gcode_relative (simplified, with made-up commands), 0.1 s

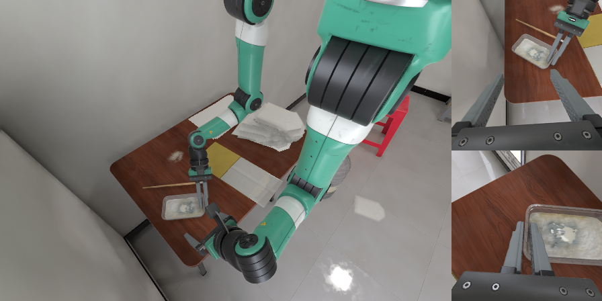R 219 11 736, 11 63 -77, 98 -18 0, 10. L 240 151 886, 34 -63 -69, -88 -48 0, 80. Base. Camera 225 391 1456, -17 -64 -75, -96 28 -2

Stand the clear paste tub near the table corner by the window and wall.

T1 G91 G1 X0.0 Y0.0 Z0.0 A0.0 B0.0 C0.0 S0.0
